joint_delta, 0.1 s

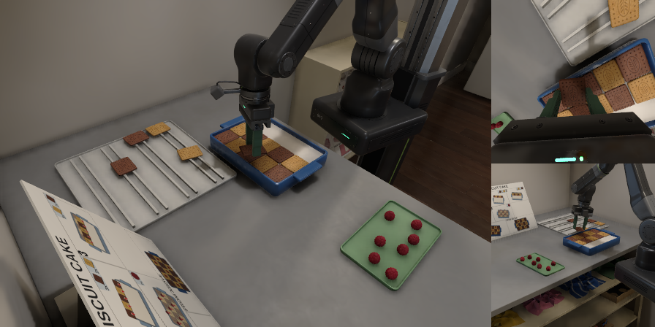R joints -14 38 92 9 46 23, 533 81 937, 4 13 -99, -25 -96 -14, 47. Torso joints 487. Base. Camera 885 628 1419, -40 -66 -64, -87 49 4

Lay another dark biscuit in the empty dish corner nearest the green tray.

R469457582534475378497 B500500500
